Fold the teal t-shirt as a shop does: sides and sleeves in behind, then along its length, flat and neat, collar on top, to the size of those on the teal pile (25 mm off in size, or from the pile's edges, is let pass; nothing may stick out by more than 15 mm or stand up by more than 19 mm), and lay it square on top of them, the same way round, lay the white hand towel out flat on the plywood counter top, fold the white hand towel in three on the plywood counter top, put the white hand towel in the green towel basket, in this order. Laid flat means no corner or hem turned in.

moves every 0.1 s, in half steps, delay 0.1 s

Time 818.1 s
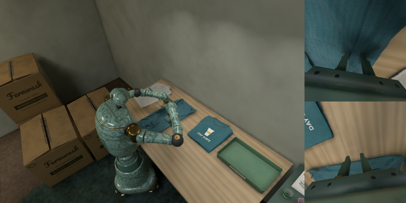C542 R500821510501600500415500447030e503777439 L500857600524596516444500583036e417797610

L496480501
L494464500
L492448500
L492442500
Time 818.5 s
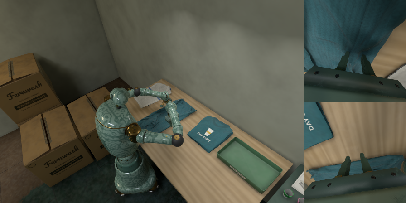C542 R500821510501600500415500447030e503777439 L499851601524596516444500583036e416794612

L496462501500502500500
hold
hold
hold
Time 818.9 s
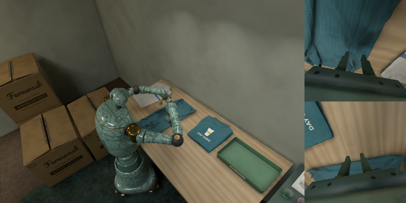C542 R500821510501600500415500447030e503777439 L499845601524596516445500583036e416792613

L484490509
L469482520499500503500
L459476529497502503500
L454472533497502503500
